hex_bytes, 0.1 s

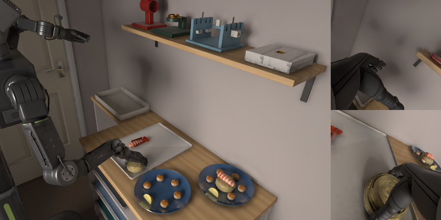R -135 885 973, 3 98 19, 98 -6 19, 81, tips 13 -15 101, 17 88 104, 3 91 104, -11 88 102, -24 85 87. L -411 298 1287, 93 36 8, 13 -11 -99, 81, tips 13 10 103, 18 -89 104, 3 -89 105, -11 -90 102, -24 -88 86. Base. Camera 903, 1 49 87, 100 -3 0

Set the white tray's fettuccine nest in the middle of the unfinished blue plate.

8008008008008008001097FF86E8118017D28138007E6806800800800800800800800800800800800800000800800800800800800800800800800800800800800800800800800
